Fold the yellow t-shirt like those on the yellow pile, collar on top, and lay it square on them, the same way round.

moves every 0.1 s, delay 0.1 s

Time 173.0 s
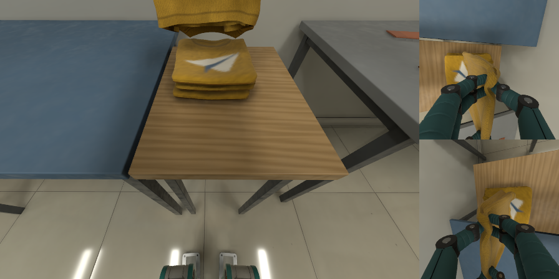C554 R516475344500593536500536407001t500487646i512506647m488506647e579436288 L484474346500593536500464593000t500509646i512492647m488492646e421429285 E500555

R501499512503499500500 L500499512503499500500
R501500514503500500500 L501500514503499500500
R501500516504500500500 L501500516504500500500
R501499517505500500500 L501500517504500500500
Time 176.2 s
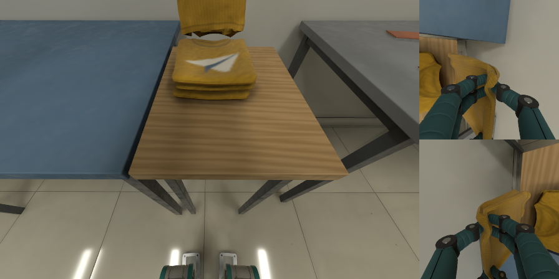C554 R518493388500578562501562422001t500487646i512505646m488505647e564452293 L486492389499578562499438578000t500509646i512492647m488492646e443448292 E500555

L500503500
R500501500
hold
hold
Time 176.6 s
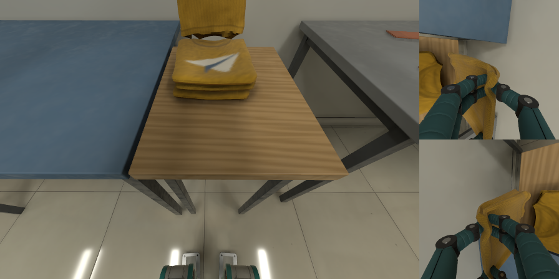C554 R518494388500579561501561421001t500487646i512505646m488505647e564452293 L486493389500579561499439579000t500509646i512492647m488492646e444448292 E500555

hold
hold
hold
hold
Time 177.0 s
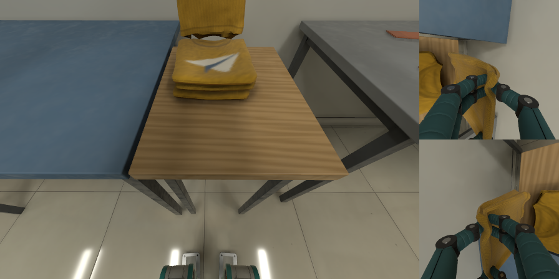C554 R518494388500579561501561421001t500487646i512505646m488505647e564452293 L486493389500579561499439579000t500509646i512492647m488492646e444448292 E500555

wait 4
L500501500
R500500499 L500501499
R500501497 L500502498
R500503496 L499502497
R501503496 L500503495
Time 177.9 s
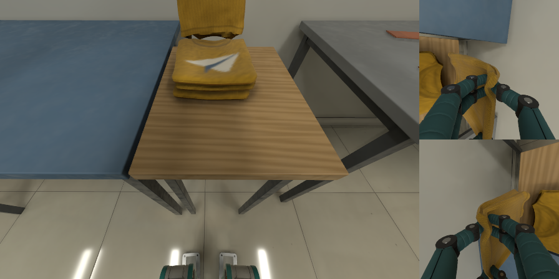C554 R518495386500579561501561421001t500487646i512505646m488505647e565452293 L486494388500579561499439579000t500509646i512492647m488492646e442448292 E500555

R501503495 L499504494
R500504493 L499505494499500500500
R500505491499500500500 L499505492
R500505490 L500505491
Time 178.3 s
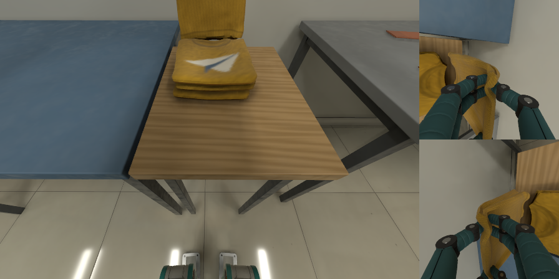C554 R518497384500579561501561421001t500487646i512505646m488505647e568453292 L486496385500579561499439579000t500509646i512492647m488492646e439448292 E500555

R500505490 L500505490
R500505488499500500500 L500505488
R500504486 L499503486499500500500
R500503485 L500502485
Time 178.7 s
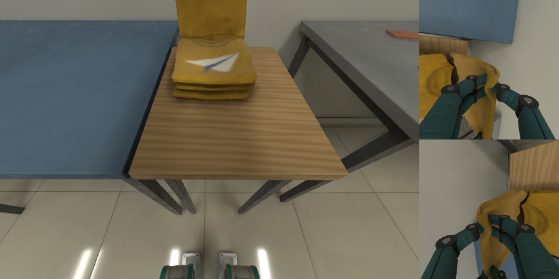C554 R518499378500580560501560420001t500487646i512505646m488505647e572453292 L486498380500580560500440580000t500509646i512492647m488492646e434447291 E500555

R500503484499500500500 L500502484
R501502483 L500502483499500500500
R500502482499500500500 L499502482
R500502482 L500502482
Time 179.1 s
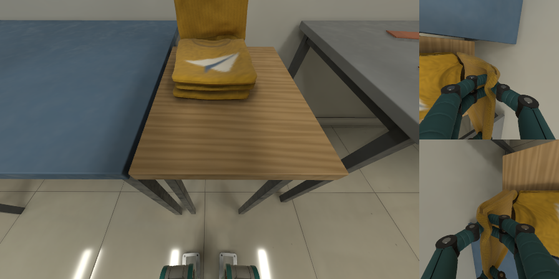C554 R518500371500580559501559420001t500487646i512505646m488505647e577453291 L486499372500580560500440580000t500509646i512492647m488492646e428446291 E500555

R500502482e511496497 L499502482499499500500
R500502482 L500502483
R500503482499500500500 L500502483
R500505483 L500504483
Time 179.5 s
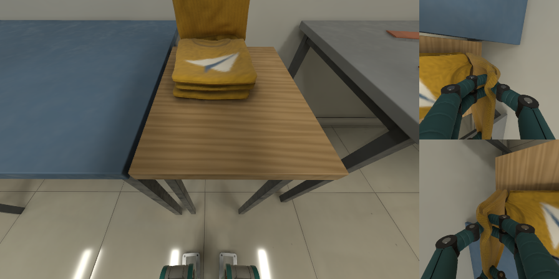C554 R518501363500581559501559419001t500487646i512505646m488505647e582452290 L486500364499581559499441581000t500509646i512492647m488492646e424445290 E500555

R500505483 L499506484e492496498
R500506484 L500507484
R500507484 L500506483
R500507484 L500507484500500500500
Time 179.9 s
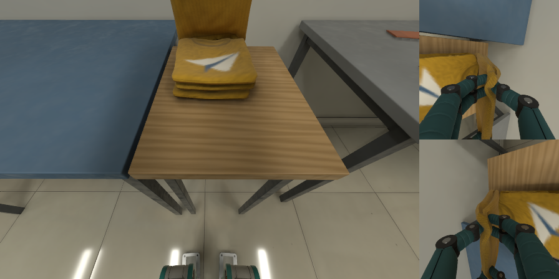C554 R518503356500581559501559419001t500487646i512505646m488505647e585453289 L486502357499581559499441581000t500509646i512492647m488492646e421443289 E500555

R500508484 L500509484
R500509484 L499509484
R500510485 L499509485
R500510485 L500509485
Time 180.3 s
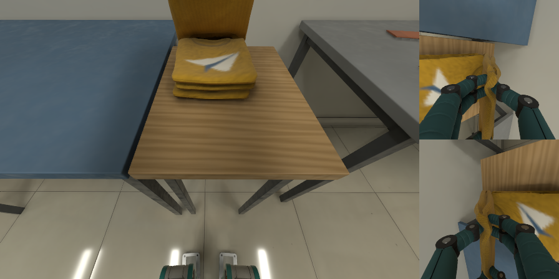C554 R518507349500581559501559419001t500487646i512505646m488505647e588455288 L486506350499581559499441581000t500509646i512492647m488492646e418445288 E500555

R500510485 L500510486
R500510486 L500510486
R500511486501500500500 L500511486501500500500
R500512486 L500512487
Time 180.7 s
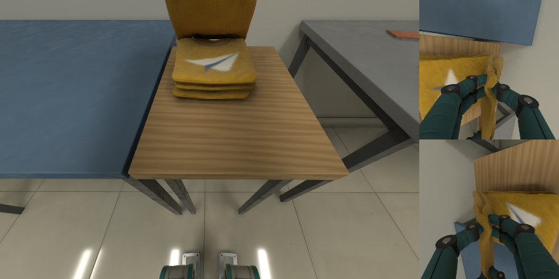C554 R518512342500580559501559420001t500487646i512505646m488505647e589457287 L486511344499581559499441581000t500509646i512492647m488492646e417447288 E500555

R500513487501500500500 L500512487501500500500
R500513487501500500500 L500513487501500500500
R500513487501500500500 L499513487502500500500e499504500
R500513487501500500500 L500513488
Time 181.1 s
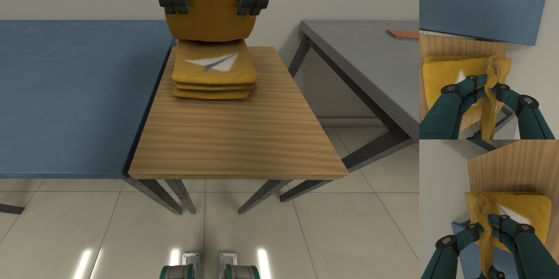C554 R518518336500580561500561420001t500487646i512505646m488505647e590460287 L486517338500579561500439579000t500509646i512492647m488492646e416449288 E500555

R500513488501500500500 L500512488501500500500
R500513489501500500500 L500514488
R500513489501500500500 L500514489501500500500
R500513489501500500500 L500513489
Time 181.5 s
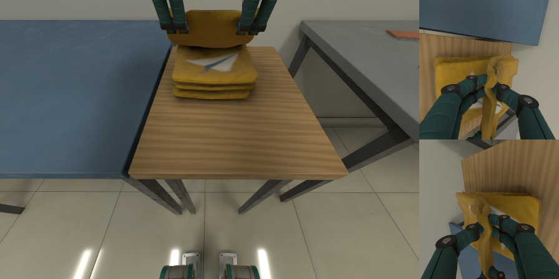C554 R518523331500579562500562421001t500487646i512505646m488505647e591464287 L486522333500578562500438578000t500509646i512492647m488492646e416453288 E500555

R500512490501500500500 L500512490501499500500
R500511491501500500500 L500511491501499500500
R500511492501500500500 L500510493501500500500
R500509494 L499509494501500500500
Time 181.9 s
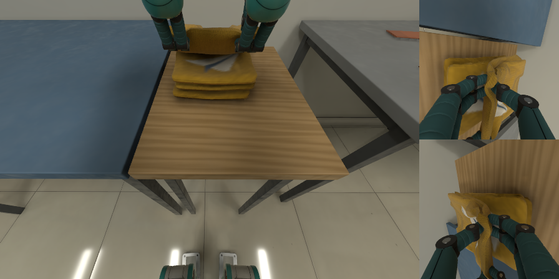C554 R517528327499578563500563422001t500487646i512505646m488505647e591468286 L486527329499577563499437577000t500509646i512492647m488492646e416456289 E500555

R500508495501500500500 L499508494
R500507495 L500507495
R500506495 L500506496501500500500
R500505497 L500505497
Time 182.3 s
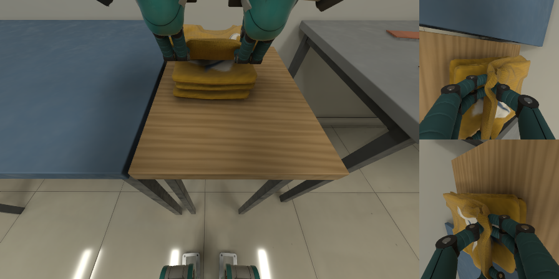C554 R517532325499577564500564423001t500487646i512505646m488505647e591470286 L486530327499577564499436577000t500509646i512492647m488492646e416459289 E500555

R500504498 L500504498
L500503498
R501501499
R501501499
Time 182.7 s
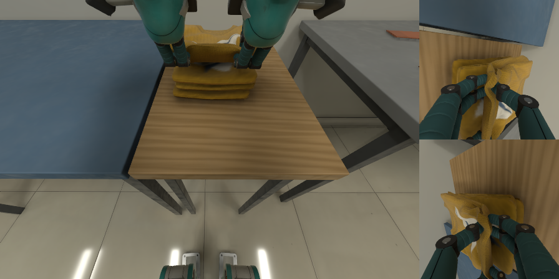C554 R517533325499577564500564423001t500487646i512505646m488505647e591471286 L486532326499577564499436577000t500509646i512492647m488492646e416460289 E500555

L500500500
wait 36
R500500499 L500501499
R500501498 L500501498e501497500
R500502496 L500501496
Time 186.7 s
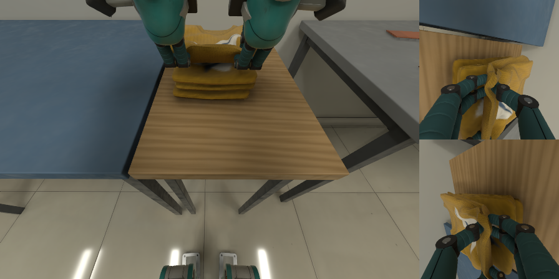C554 R518533324499577564500564423001t500487646i512505646m488505647e591471286 L486532326499577564499436577000t500509646i512492647m488492646e417460289 E500555

R500502495 L500501495
R500502495 L499504494
R500502495 L499503495
R500502494501500500500 L500502495
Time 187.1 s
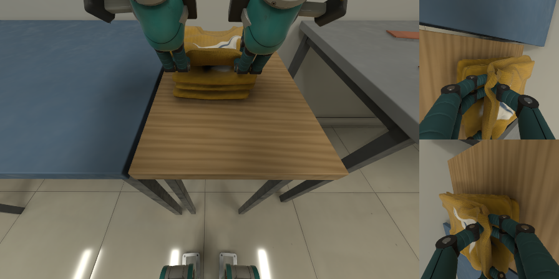C554 R518534322499577564500564423001t500487646i512505646m488505647e591472286 L486533324499577564499436577000t500509646i512492647m488492646e417460289 E500555

R500502494 L500502495
R500502494 L500502495
R500502495 L500502495
R500502496 L499502496
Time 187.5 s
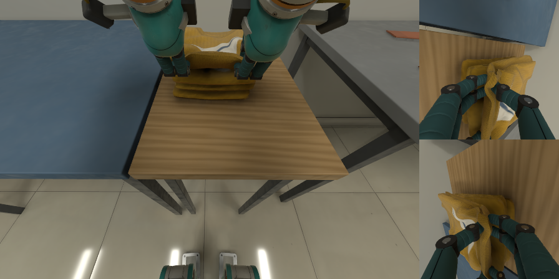C554 R517535320499576564500564424001t500487646i512505646m488505647e590473286 L486534321499577564499436577000t500509646i512492647m488492646e417461289 E500555

L499501497
R500500499
L500500500
hold
hold
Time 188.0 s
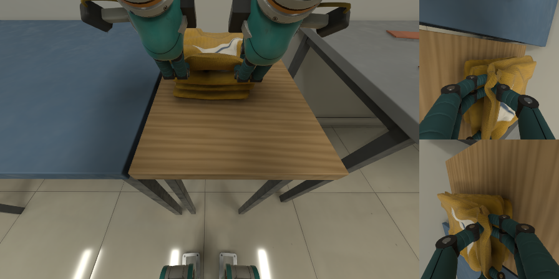C554 R517535319499577564500564423001t500487646i512505646m488505647e590474286 L486534321499577564499436577000t500509646i512492647m488492646e417462289 E500555

hold
Rt500530482i500478488m500477487 Lt500470481i500523488m500522489
Rt500515491i500493495m500492495 Lt500486491i500508495m500507496
Rt500488500i500520501m500519501 Lt500515499i500483500m500482500
Rt500471500i500536500m500536500 Lt500531500i500472501m500472501
Rt500467500i500536500m500535500 Lt500534501i500469501m500469501
Rt500478499m500524499 Lt500524500i500477500m500477500
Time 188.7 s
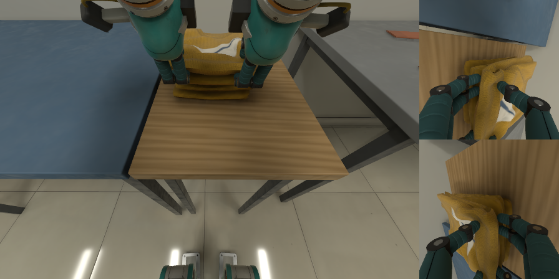C554 R518535319499576564500564424053t500464646i512534647m488534647e590474286 L486534321499577564499436577049t500535646i512468648m488468647e417462289 E500555

Rt500492499i500509499m500510499 Lt500510499i500488499m500489499
Rt500499500i500502500m500503500 Li500496499
hold
R500500499 L500499499
R500499499
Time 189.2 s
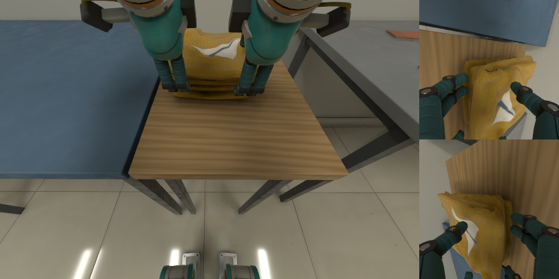C554 R517535319499576564500564424071t500456645i512543646m488544647e590474286 L486534321499577564499436577070t500544645i512457647m488457646e417462289 E500555

R500499499 L500499499
R500499499 L500499499
R500499499 L500499499
R500499499 L500499498
